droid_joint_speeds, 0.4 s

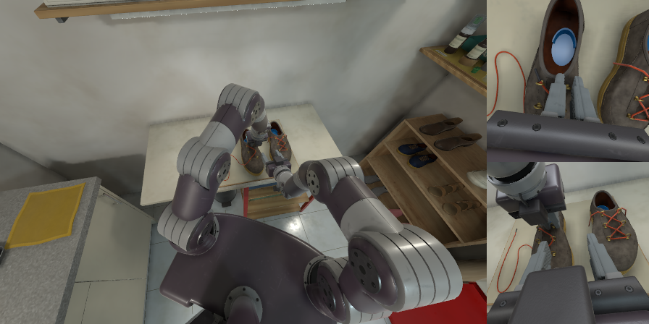R joints -29 13 81 73 -5 -56 2, 484 68 1077, 77 52 -36, 56 -83 -1, 56. L joints -8 44 21 84 -42 19 -101, 563 170 1029, 30 18 -94, 53 -85 0, 13. Torso joints 882. Base. Camera 9 24 1744, 50 18 -84, 34 -94 0

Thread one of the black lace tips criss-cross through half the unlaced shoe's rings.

[0.00, 0.00, 0.00, 0.00, 0.00, 0.00, 0.00, 0.41, -0.03, -0.02, 0.05, 0.00, -0.06, -0.01, 0.11, 0.90, 0.000, 0.000, 0.000, 0.000]
